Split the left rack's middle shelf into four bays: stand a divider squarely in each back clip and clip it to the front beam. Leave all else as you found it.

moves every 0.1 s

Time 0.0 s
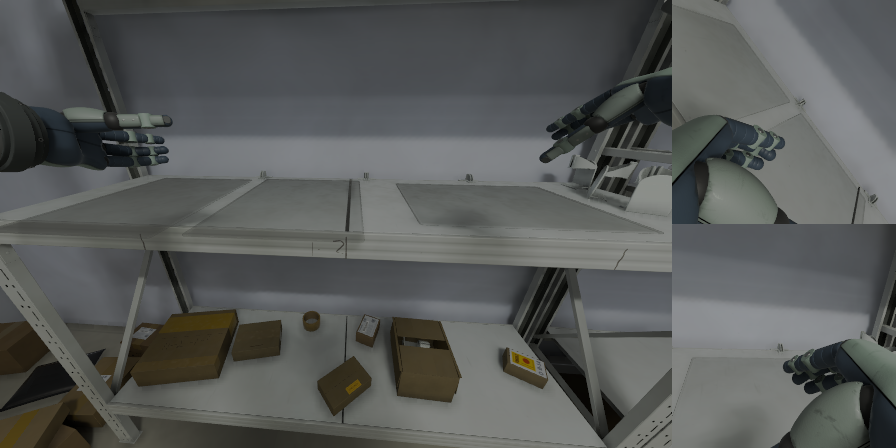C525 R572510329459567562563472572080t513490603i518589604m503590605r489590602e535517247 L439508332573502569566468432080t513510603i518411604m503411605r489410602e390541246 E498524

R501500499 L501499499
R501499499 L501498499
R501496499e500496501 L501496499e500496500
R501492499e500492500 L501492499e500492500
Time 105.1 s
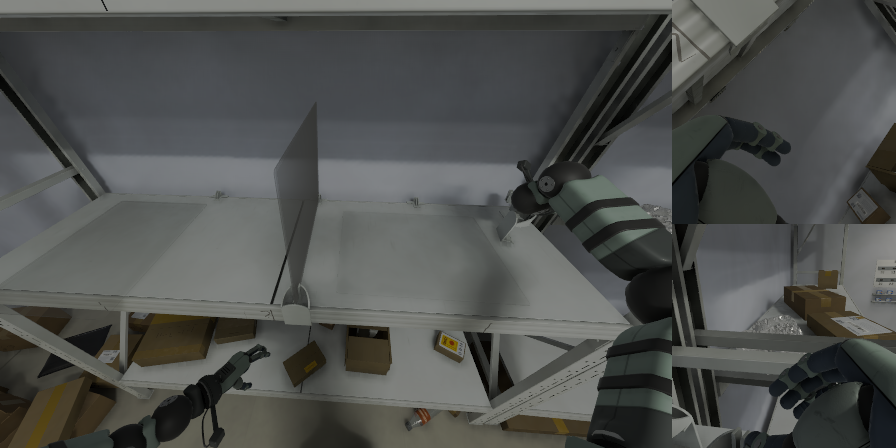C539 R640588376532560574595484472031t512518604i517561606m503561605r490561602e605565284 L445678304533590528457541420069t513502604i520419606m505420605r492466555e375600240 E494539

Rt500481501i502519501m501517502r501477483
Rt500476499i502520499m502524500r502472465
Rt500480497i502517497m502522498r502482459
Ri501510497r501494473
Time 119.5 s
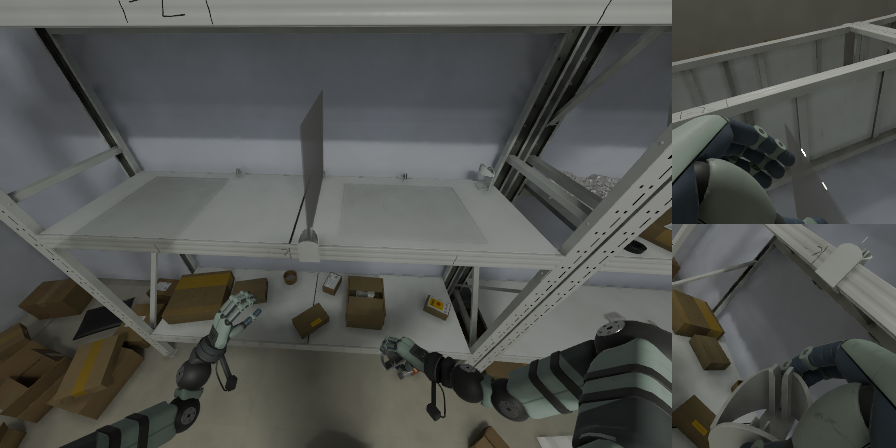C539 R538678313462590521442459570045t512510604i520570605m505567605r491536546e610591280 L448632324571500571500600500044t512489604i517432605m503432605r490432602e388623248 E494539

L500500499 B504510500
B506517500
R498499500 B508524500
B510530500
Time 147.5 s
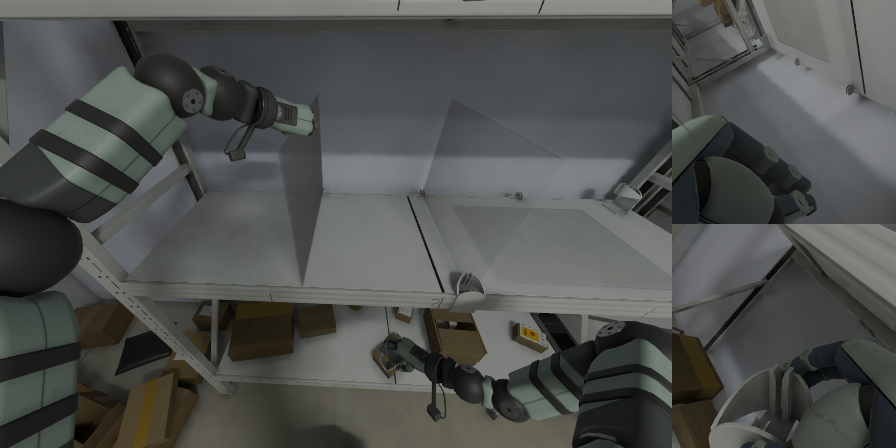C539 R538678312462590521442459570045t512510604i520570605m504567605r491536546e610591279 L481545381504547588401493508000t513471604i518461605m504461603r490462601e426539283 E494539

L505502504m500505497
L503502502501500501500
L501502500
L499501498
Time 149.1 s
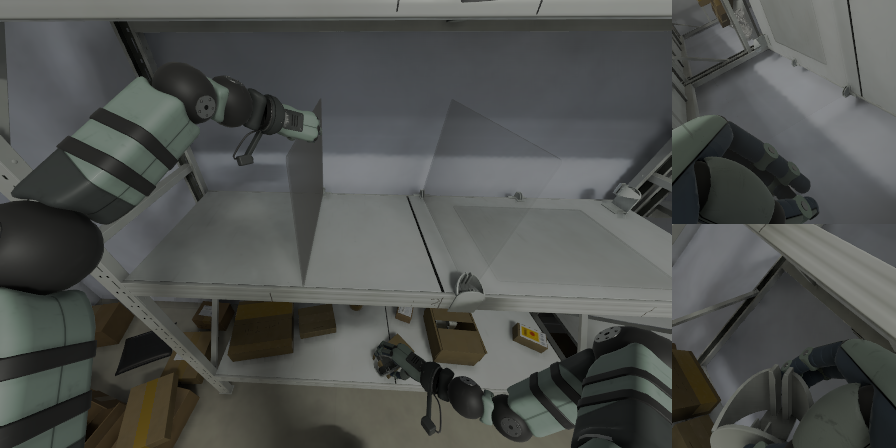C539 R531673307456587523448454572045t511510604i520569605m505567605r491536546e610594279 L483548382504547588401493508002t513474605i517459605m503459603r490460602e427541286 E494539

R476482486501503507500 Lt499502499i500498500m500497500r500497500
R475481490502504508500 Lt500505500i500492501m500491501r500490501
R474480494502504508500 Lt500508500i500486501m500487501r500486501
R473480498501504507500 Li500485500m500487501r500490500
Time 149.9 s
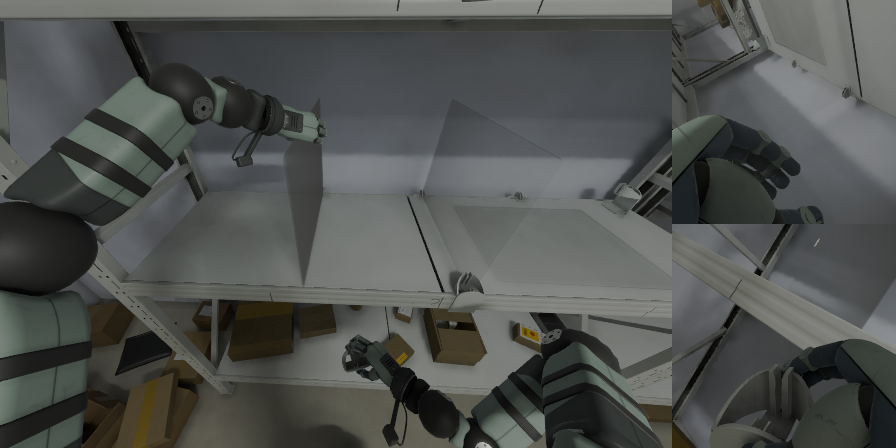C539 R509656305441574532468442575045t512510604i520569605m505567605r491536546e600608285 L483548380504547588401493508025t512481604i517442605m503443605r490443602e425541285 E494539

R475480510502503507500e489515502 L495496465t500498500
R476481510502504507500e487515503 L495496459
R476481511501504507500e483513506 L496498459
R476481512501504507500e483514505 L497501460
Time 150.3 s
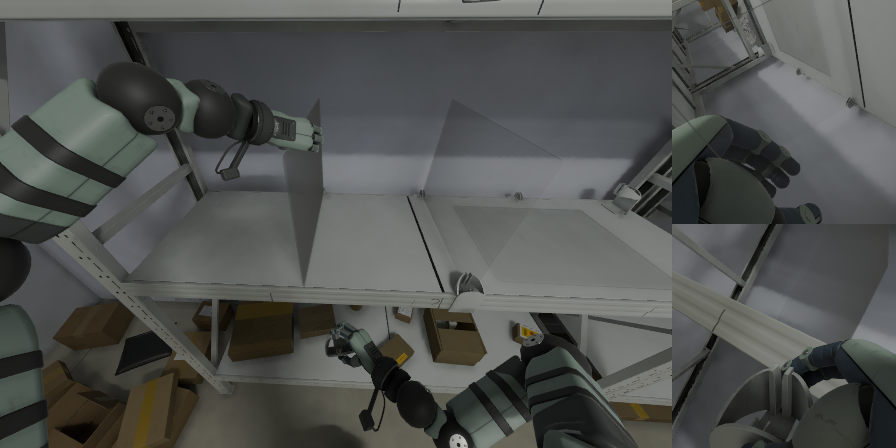C539 R499648311436567537479438575045t512510604i520569605m505567605r491536546e595615286 L481547365504546589401493508024t512479604i517442605m503442605r490442602e412542279 E494539

R476482512502504507500e483517503 L498502462500500500500
R477482511502504508500e482518501 L498504465503500501500
R476481510501504508500e480517502 L498507469506500501500
R475481508501504507500e478519500 L499512475510500501500
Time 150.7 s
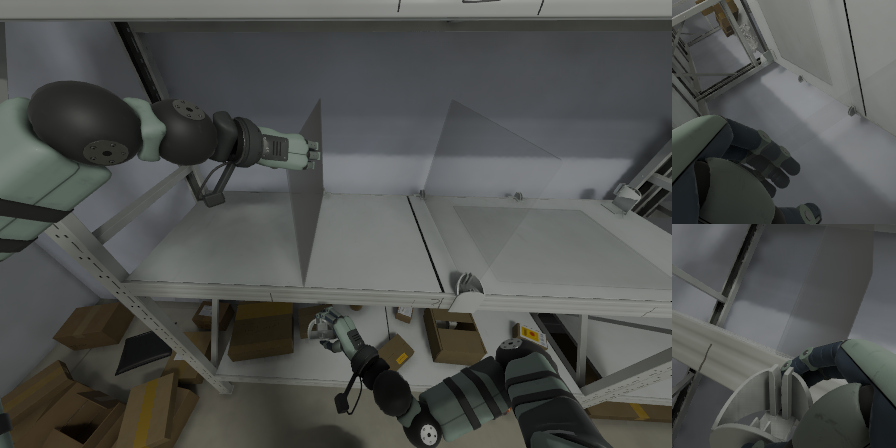C539 R489640316431558542491435575045t512510604i520569605m505567605r491536546e586622287 L480549350503542591401492507024t512479604i517442605m503442605r490442602e402544273 E494539

R476481507502504507500e476520499 L499516480514499501500
R480484505502503506500e479518497 L499516485513499501500
R484487503501502505500e483515495 L500514489510500501500
R492492501e490509496 L501507493506500500500
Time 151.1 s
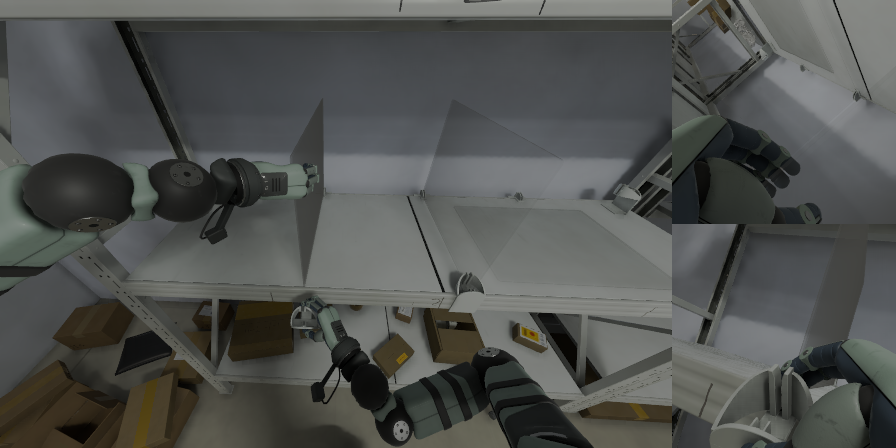C539 R480633319428551547500433574045t512510604i520569605m505567605r491536546e578630286 L480555344502525597401490505024t512479604i517442605m503442605r490442602e395550270 E494539

R498497499e497503499
R501499498501500501500e499500500
hold
hold
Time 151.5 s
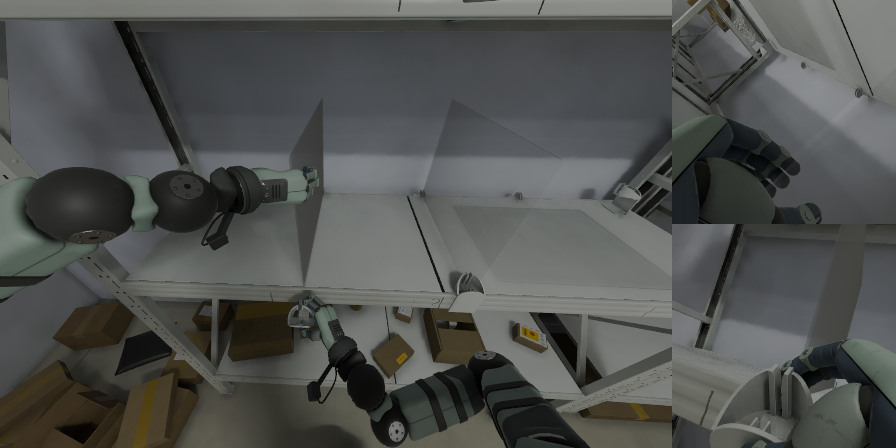C539 R479632319427550547501432574045t512510604i520569605m505567605r491536546e577631285 L480555344502523597401490504024t512479604i517442605m503442605r490442602e394550270 E494539

hold
hold
L501500499
L501501500
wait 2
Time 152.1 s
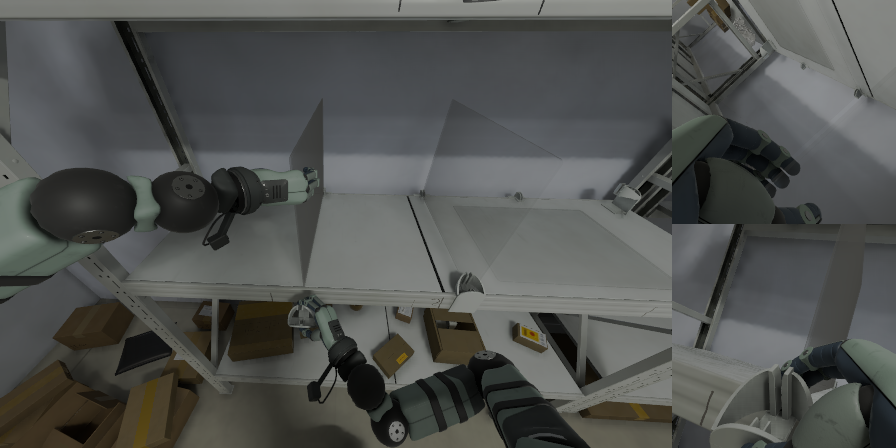C539 R479632319427550547501432574045t512510604i520569605m505567605r491536546e577631285 L480556344502523597401490504024t512479604i517442605m503442605r490442602e394550270 E494539

L501499498
hold
Lt500498500i500503500m500504500r500504500
Lt500496500i500504500m500505500r500505500
Li500504500m500505500r500505500
Lt500497500i500504500m500505500r500506500
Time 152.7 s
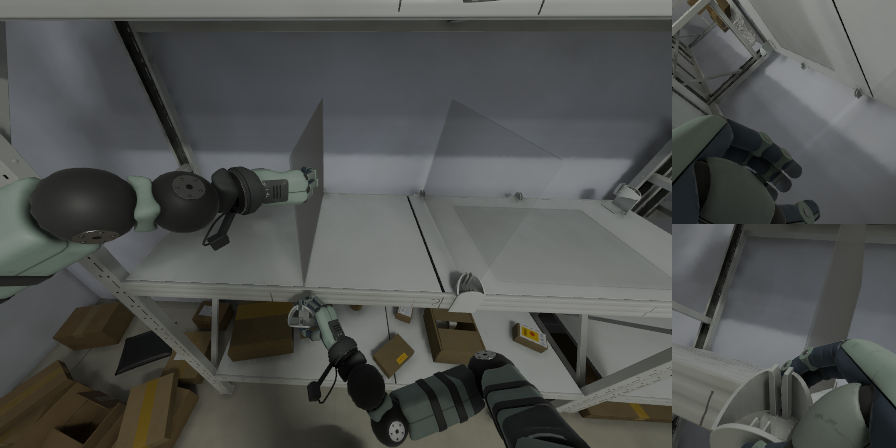C539 R479632319427550547501432574045t512510604i520569605m505567605r491536546e577631285 L480556344502523597401490504017t513476604i517445605m503447605r490446602e394550270 E494539

Lt500497500i500504500m500505500r500506500
Lt500497500i500505500m500505500r500506500
Lt500497500i500505500m500505500r500506500
Lt500496500i500505500m500505500r500506500
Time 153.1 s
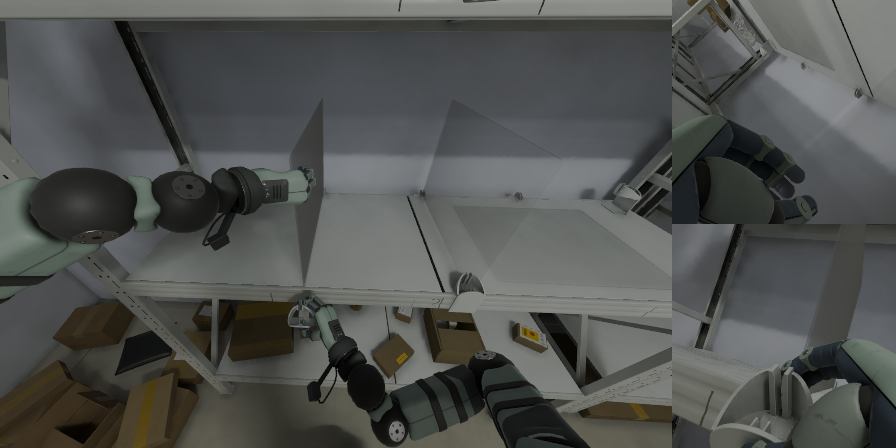C539 R479632319427550547501432574045t512510604i520569605m505567605r491536546e577631285 L480556344502523597401490504008t513473604i517451605m503452605r490453603e394550270 E494539

Li500505500m500506500
Lt500496500i500505500
Lt500496501i500505500
Lt501489496i500506497m501503498r500504500
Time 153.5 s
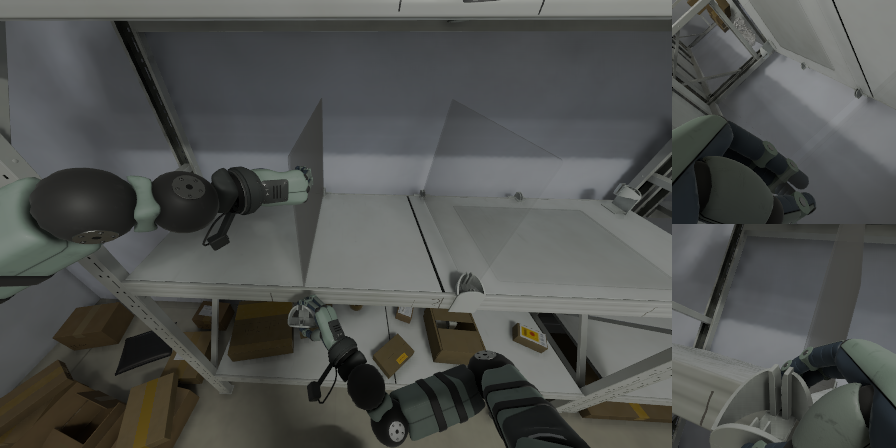C539 R479632319427550547501432574045t512510604i520569605m505567605r491536546e577631285 L480556344502523597401490504001t513470605i517456606m503457606r490457603e394550270 E494539

Lt503476489i499512494m501507496
Lt505468481i499517490m501510494r501506497
R501499501499500501500 L501496501499500501500t504469482r501507496
R502498505497500503500 L501488506498500501500t504469482i499518491m500511494
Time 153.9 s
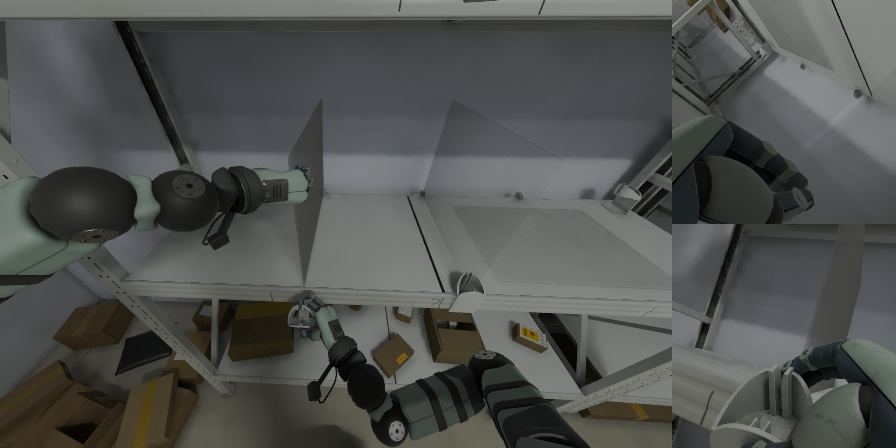C539 R479632319427550547501433574045t512510604i520569605m505567605r491536546e577631285 L480555344502524597401489505000t513468604i517457605m505458605r489459603e395550270 E494539

R503497508496499505500 L502479512496499501500
R503497509496499505500 L503474516494499502500i499519490m499511494
R503498510496499504500 L503474516494499503500
R502499511 L503478515495499503500
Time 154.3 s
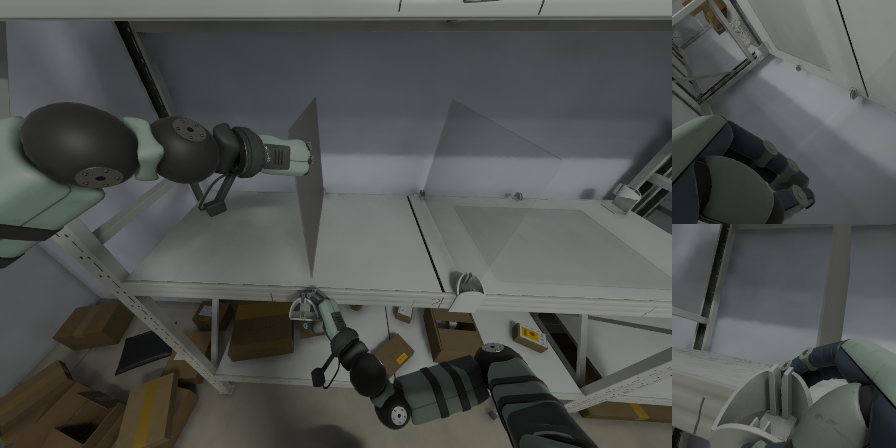C539 R480631324423548543505438578045t512510604i520569605m505567605r491536546e580627288 L480546351500531595401486505000t515468604i518457605m505458605r489461602e402543272 E494539

R501498510 L502483512497499502500
R501498508 L500489507498499501500
R500498505 L500495503
L500498501
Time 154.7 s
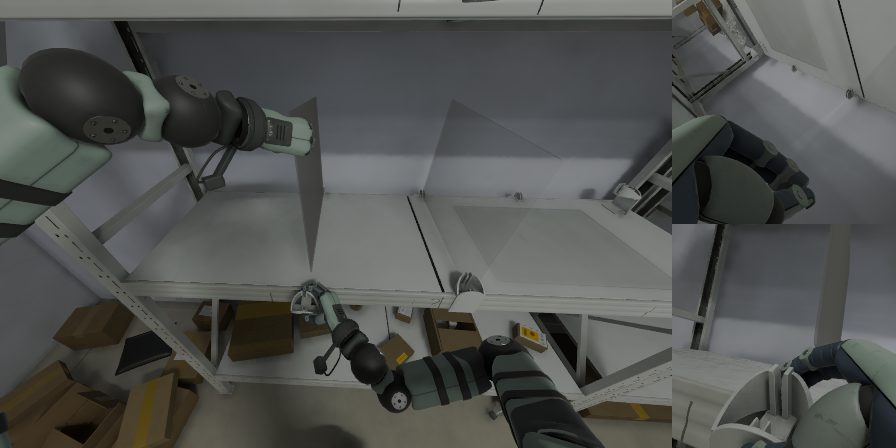C539 R480630328423548542505438578045t512510604i520569605m505567605r491536546e581624289 L481541354499535594401485504000t515468604i518457605m505458605r489461602e407538273 E494539

Rt505537489
hold
Lt501469482
L499499500
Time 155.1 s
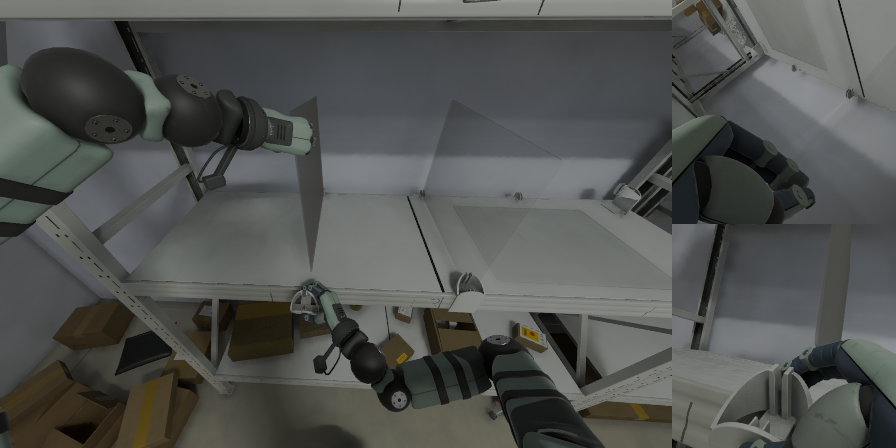C539 R480630328423548542505438578045t513510604i520569605m505567605r491536546e581624290 L481541355499535594401485504000t515468604i518457605m505458605r489461602e407538273 E494539

L496499500500501500500
L494500500
L494500500500501500500
L494500500500502500500
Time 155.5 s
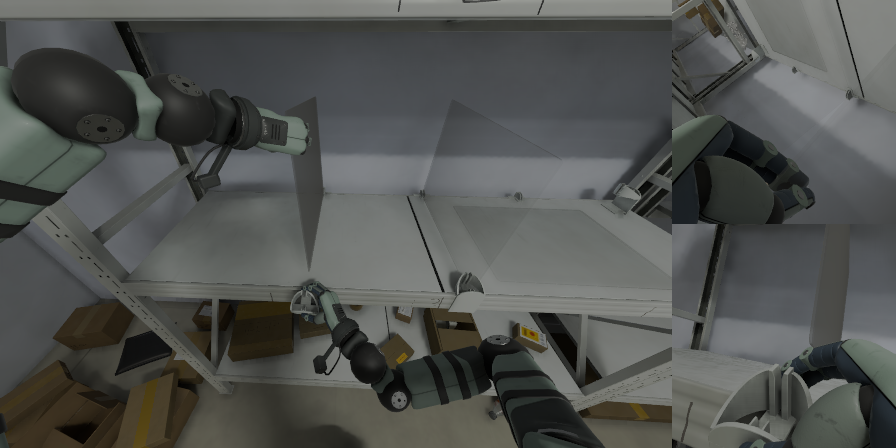C539 R480630328423548542505438578045t513510604i520569605m505567605r491536546e581624290 L479541355500535594401484506000t515468604i518457605m505459605r489461602e406539272 E494539

L494500500
L495500500500501500500
hold
L500499500t500469482r502505498
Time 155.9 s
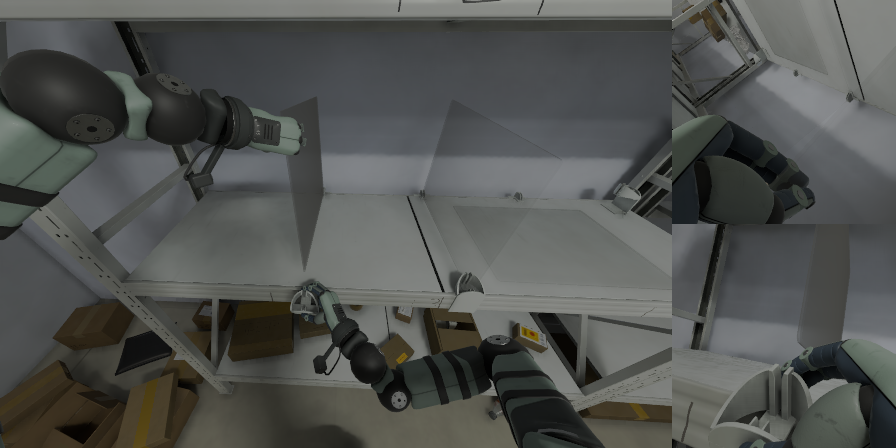C539 R480630328423548542505438578045t513510604i520569605m505567605r491536546e581624290 L477541355502535593402484508000t515468604i518457605m505458605r489461602e404540272 E494539

hold
hold
R501499501502500500500
R501499502503500500500
R501498502
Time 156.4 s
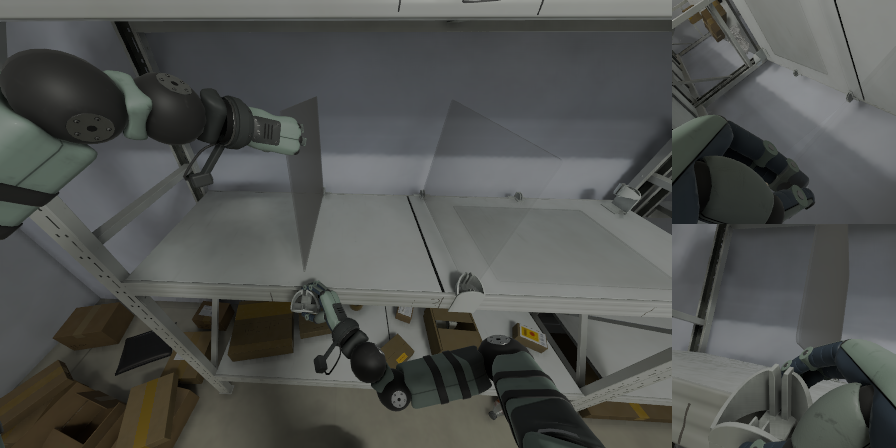C539 R480630328423547543505436577045t513510604i520569605m505567605r491536546e581623290 L477541355502535593402484508000t514468604i518457605m505459605r490461602e404540272 E494539

R501497502t502537489
R501495505496500500500
R501493508491500500500
R501493510487500501500
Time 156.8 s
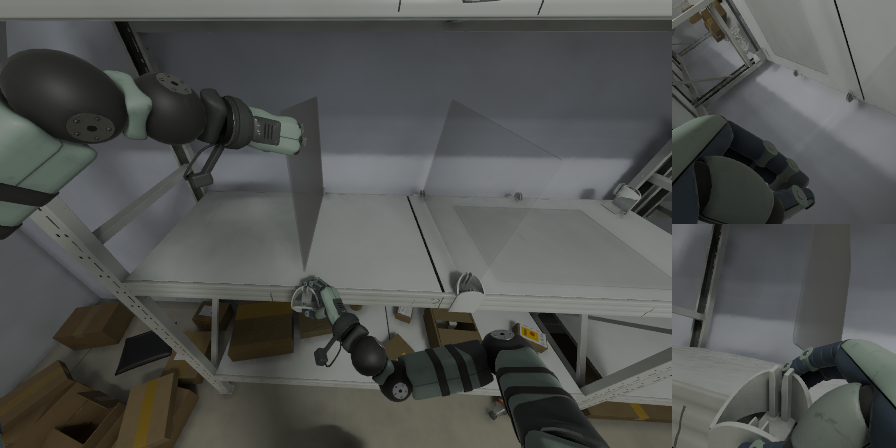C539 R480629330423550540504442581046t514509604i519569605m504566605r491536546e583620292 L477541355502535593402484508000t514468604i518457605m505459605r490461602e405540272 E494539

R501493511485500501500
R501494512485500501500e513472508
R501495513485500501500e511473507
R501497513486500500500
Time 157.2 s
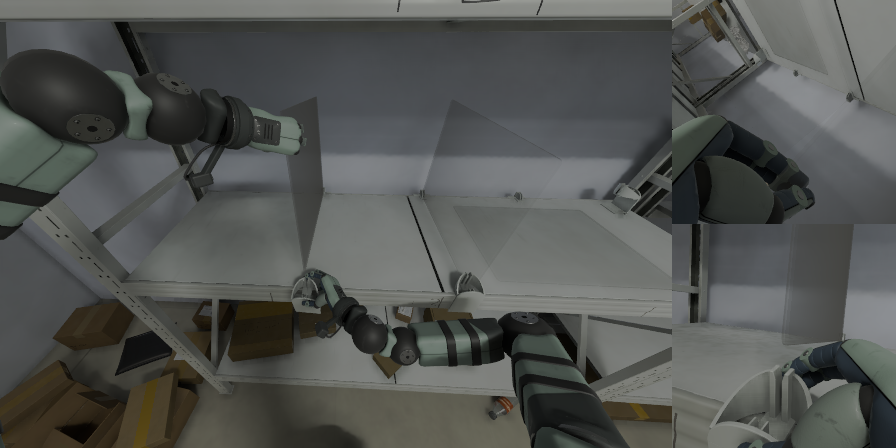C539 R480627335422556527505462592046t514509604i519569605m504566605r491536546e587609295 L477541355502535593402484508000t514468604i518457605m505459605r490461602e404540272 E494539

R501498513487501500500
R502499512492501500500t500538489i499482498m501484495
R502500511
R502500511
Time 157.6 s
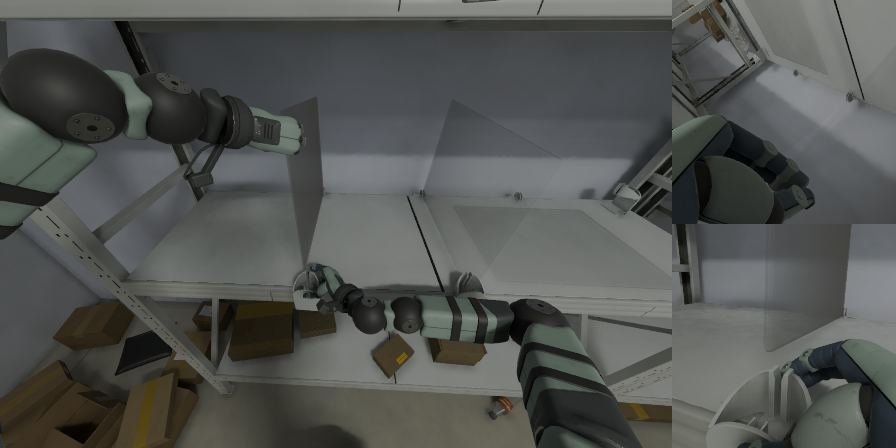C539 R481627340422559520505474596046t514509604i519569606m505566605r491536546e589602297 L477541355502535593402484508000t514468604i518457605m505458605r490461602e405540272 E494539

R501500510
R501500510501499500500t499538488
R500500510501498500500
R501499509501498499500
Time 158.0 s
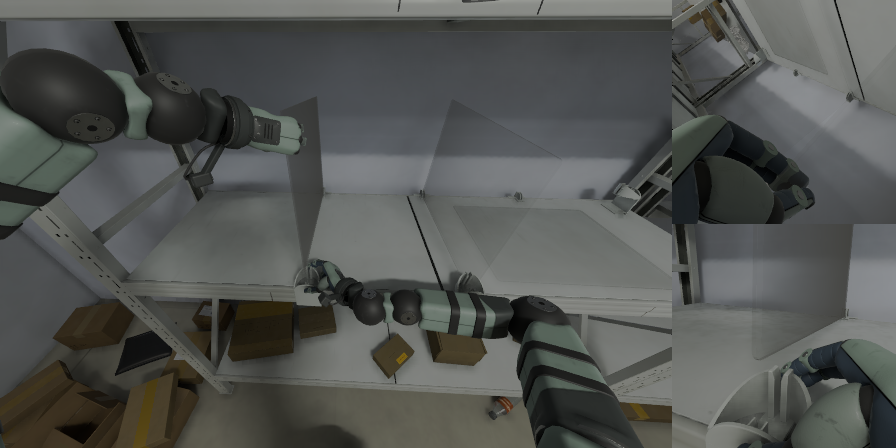C539 R481627343421559518503474597046t514508604i519568606m506565605r491536546e588601298 L477541355502535593402484508000t514468604i518457605m505458605r490461602e404540272 E494539

R501500510501498499500 Lt499469482r501506497
Rt498539489i499485498m499487496
Ri500487498
R502500504500503500500 Lr503507496
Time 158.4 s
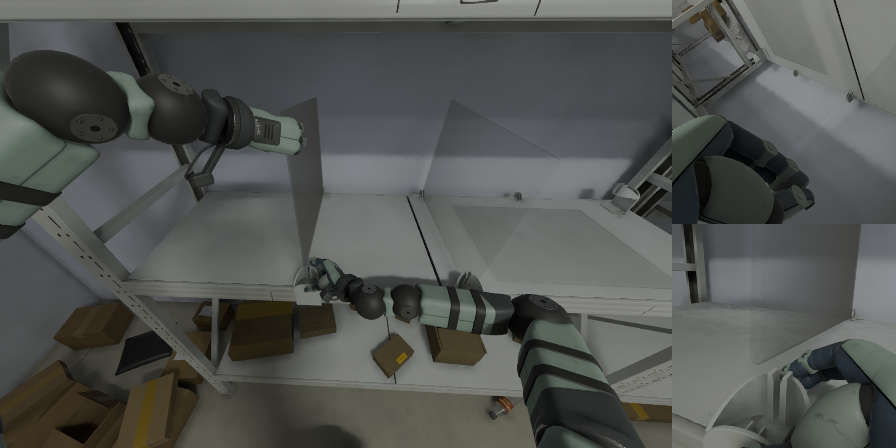C539 R480627344421559516500475597046t514506604i519566606m505563604r491536546e588600299 L477541356502535594402484508000t514468604i518457605m505458605r488462602e405540273 E494539

R502500500498504500500
R501500498498504500500
R501500496498503500500 Lr500504498
Rt500541488 Lr500503498
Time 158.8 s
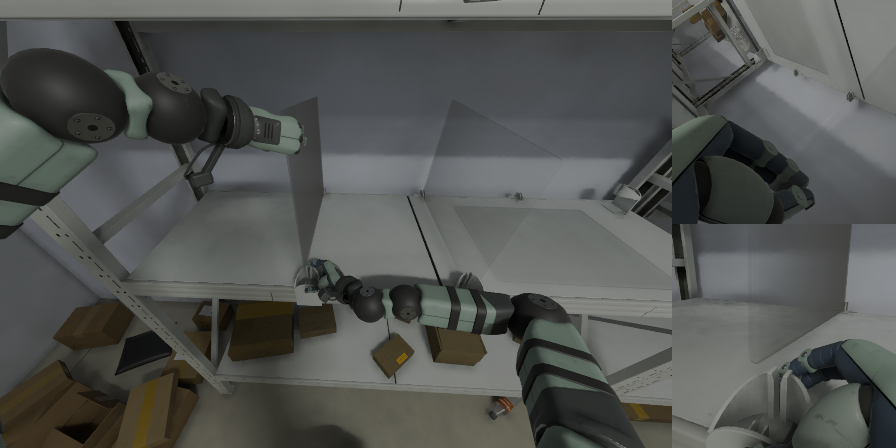C539 R481627343421559517505479598046t511508604i520568606m505565605r491536546e588600298 L477541355502535594402485508000t514468604i518457605m505459605r491461602e405540272 E494539

Ri498484497m500485495
R502501502502498499500 Lr501505497
R502501506504497499500
R502501507504498499500t501538489
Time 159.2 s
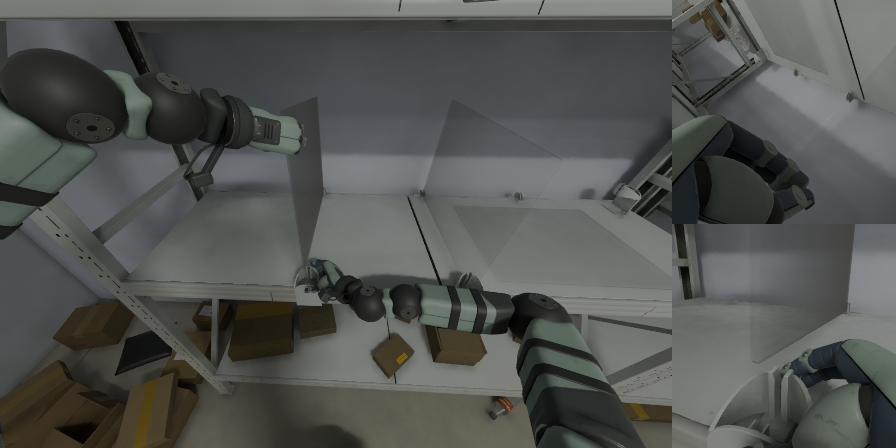C539 R481627343421560516503477597046t512508604i519568606m505565605r491536546e588599298 L477541355502535594402484508000t514468604i518457605m505458605r490461602e405540272 E494539

R502500508503500500500
R502500506501501500500
R502500503500502500500i500487498m500488496
hold
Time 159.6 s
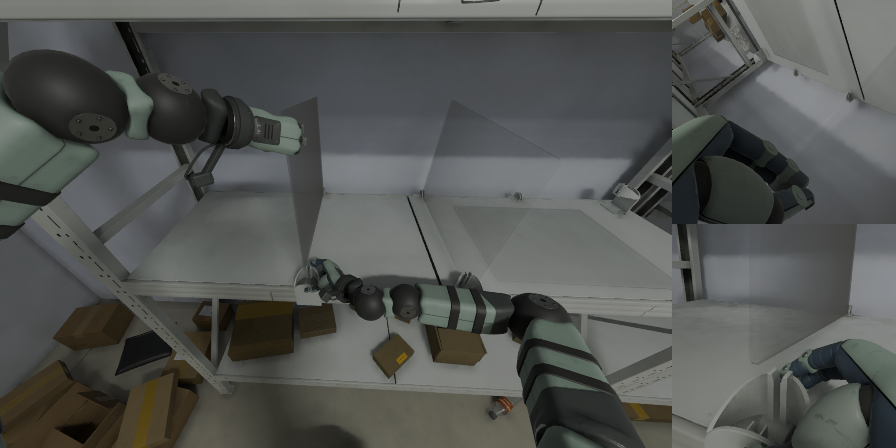C539 R481627344421559517503477597046t513506604i519566606m505564605r491536546e588600299 L477541355502535594402485508000t514468604i518457605m505458605r490461602e405540273 E494539

hold
Rt499531494i499490499m500490497
Rt499511499i500497499m500497499
Rt500499500i499500500m500501500
Ri500501500
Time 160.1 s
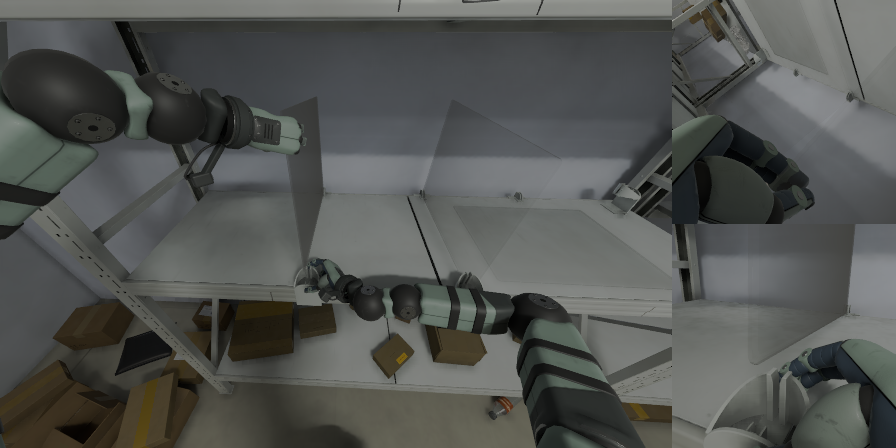C539 R481627344421559517503477597048t513504604i520567605m505564605r491536546e588600298 L477541355502535594402485508000t514468604i518457605m505458605r490461602e405540272 E494539

Rt500501500m500501500
Rt499502500i500502500m500502500
R501501500t499500499i500504500m500504500
Rt499499499i500507500m500507500r500499502e499504499
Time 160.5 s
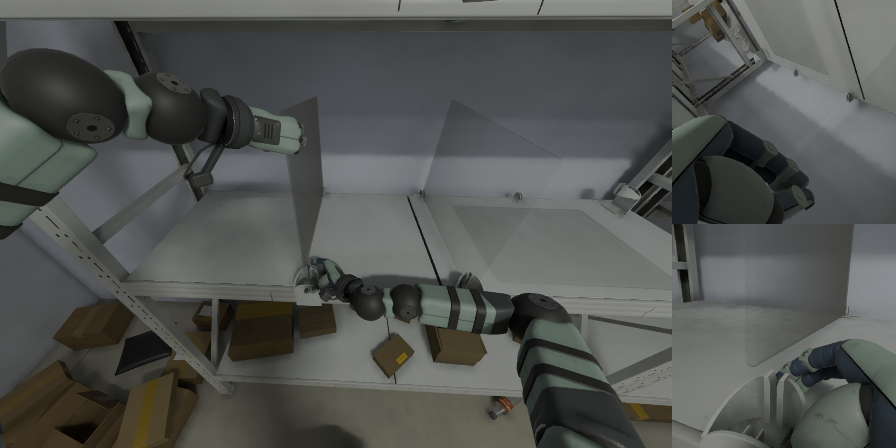C539 R481627344421559518504476597054t514501604i520569606m505566605r491536546e588600298 L477541355502535594402484508000t514468604i518457605m505458605r490461602e405540272 E494539

Rt499498500i500509500m500510500r500498505
Rt498496501i500510500m500511501r500498506
R500500499t498496501m500509501r500498505
Rt499498500m500505500r500499504
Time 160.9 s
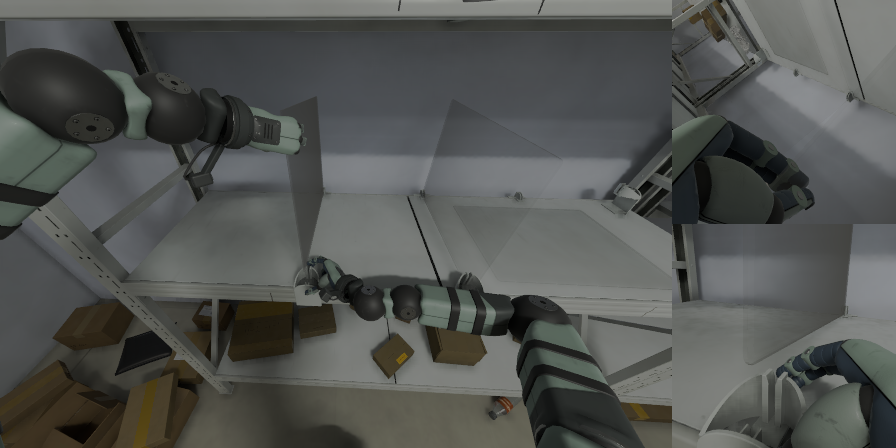C539 R481627344421559518504476597070t512497604i520580606m506578606r492534552e588600298 L477541355502535594402484508000t514468604i518457605m505459605r490461602e404540272 E494539

Rt500501500r500500503
hold
hold
hold
R507498498 L501500500
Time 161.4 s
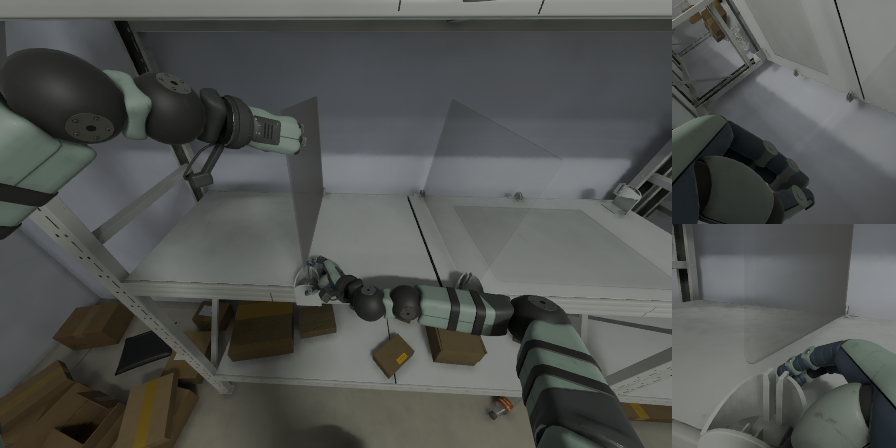C539 R481627344421559518504476597070t512498604i520581606m506580605r492534555e588600298 L477541355502535594402484508000t514468604i518457605m505459605r490461602e404540272 E494539

R514495497 L502500500
R518491496 L503500499500499501500
R517488496
R514483496 L501502498501500500500
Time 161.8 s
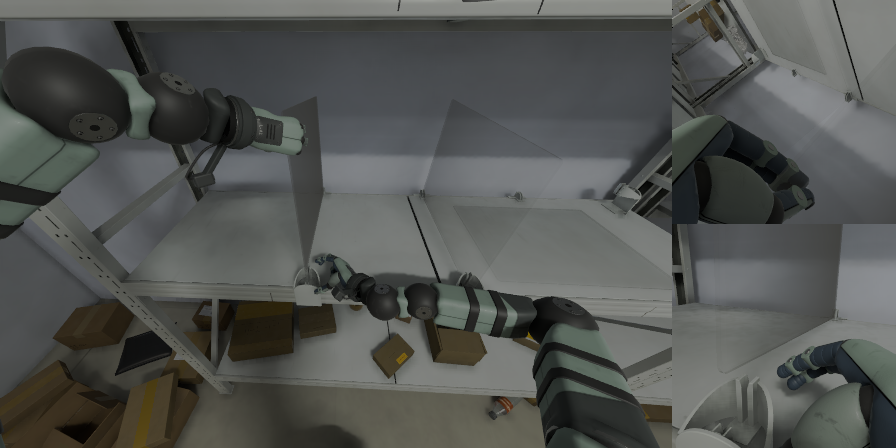C539 R488623343421559518504476597070t512498604i520581606m506580605r492534555e594597294 L478541355501535594402484507000t514468604i518457605m505459605r490461602e405539272 E494539

R510479496 L499504496502500499500
R507481497 L498506494
R504485497 L498505495501500500500t498469482i498518490m499511494
R503491498 L500503497
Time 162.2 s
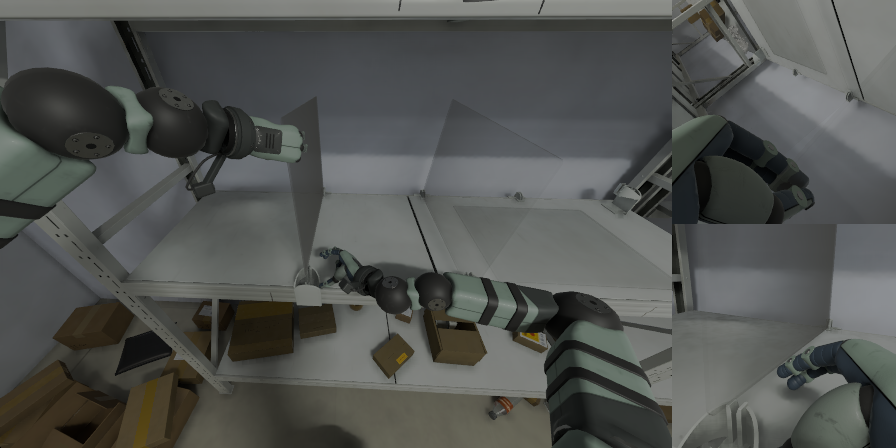C539 R491616342421559518504476597070t512498604i520581606m506580605r492534555e598591293 L478543353501533594402484507000t514468604i518457605m505459605r490461602e403541271 E494539

Re500502499
Le500503503
hold
hold
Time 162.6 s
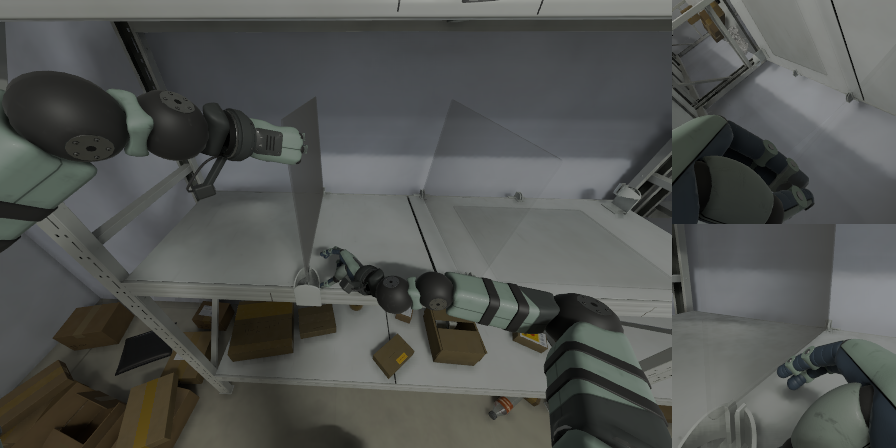C539 R491616342421559518504476597070t512498604i520581606m506580605r492534555e598592293 L478544353501533594402484507000t514468604i518457605m505459605r490461602e402542272 E494539

hold
hold
L500501498501499500500
L500502497
L499503496501500500500
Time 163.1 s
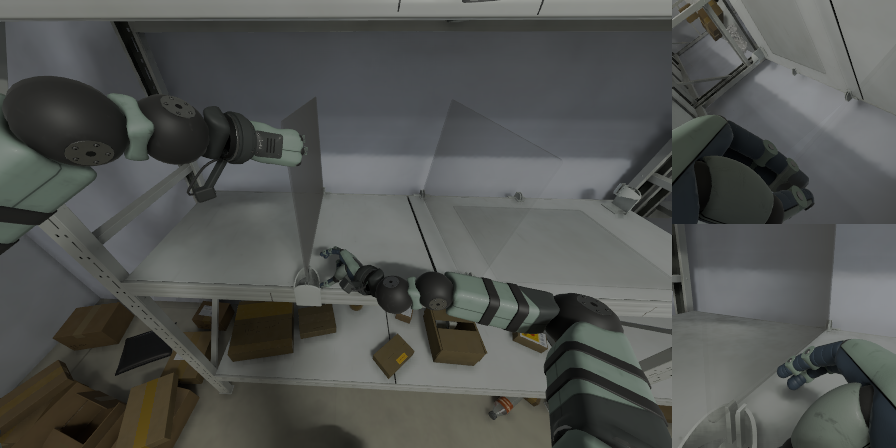C539 R491616342421559518504476597070t512498604i520581606m506580605r492534555e598592293 L478545352501533595402484506000t514468604i518457605m505459605r490461602e402542271 E494539

L499503496
L499503497501500500500
L500502497502500500500
L500502497
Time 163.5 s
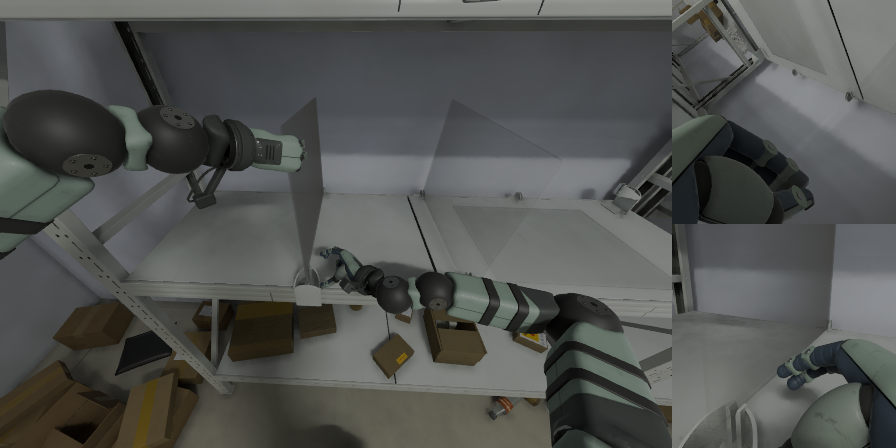C539 R491616342421559518503476597070t512498604i520581606m506580605r492534555e598592293 L477546351501531595402484507000t514468604i518457605m505459605r490461602e400543271 E494539

L500502497
hold
hold
hold
L500504495502500500500
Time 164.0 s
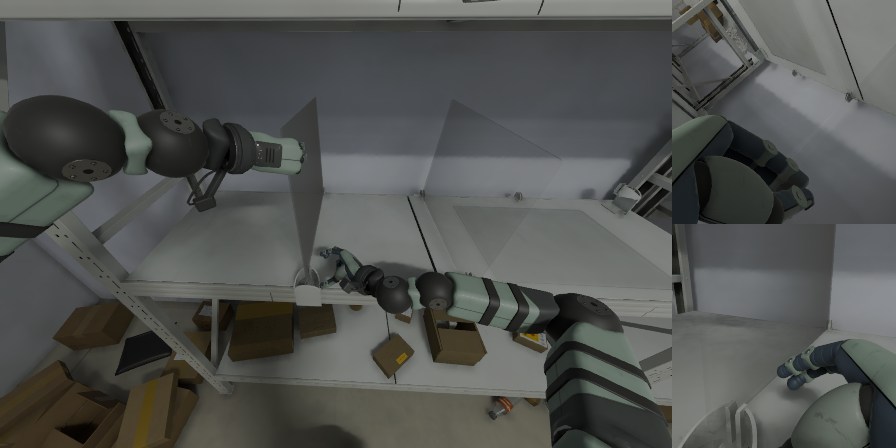C539 R491616342421559518504476597070t512498604i520581606m506580605r492534555e598592293 L477547350501530595402484507000t514468604i518457605m505459605r490461602e400544270 E494539

L500510491503500500500
L499513489503500500500
L499513489504500499500
L500512490504500499500
